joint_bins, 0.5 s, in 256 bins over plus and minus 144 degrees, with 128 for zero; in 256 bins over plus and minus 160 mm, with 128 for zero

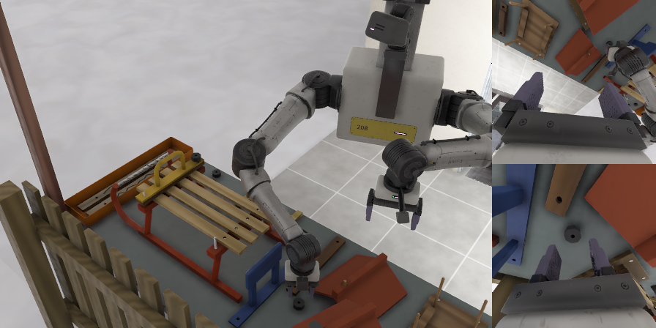R joints 79 26 -101 76 -96 72 37, 598 -143 79, 0 0 -100, -26 97 0, 49. L joints 110 16 -94 70 108 -98 54, 599 63 436, 0 0 -100, 0 -100 0, 94. Torso joints 333. Base. Camera 1547 21 1298, -75 -26 -62, -31 95 -2

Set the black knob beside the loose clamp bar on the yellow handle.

124 126 127 122 126 124 125 134 128 128 128 128 128 128 128 255 128 128 128 128
